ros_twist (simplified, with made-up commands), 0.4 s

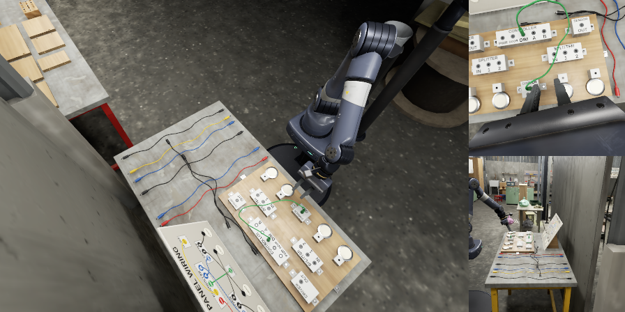R 420 217 149, 45 -3 -89, 12 -99 10, 31. Base. Camera 841 326 1008, -32 -39 -87, -80 60 3

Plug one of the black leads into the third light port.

twist: {linear: {x: 0.120, y: -0.250, z: 0.010}, angular: {x: -0.42, y: 0.42, z: 0.42}}
gripper: {position: 0.031}
cmd_vel: {linear: {x: 0.000, y: 0.000}, angular: {z: 0.000}}
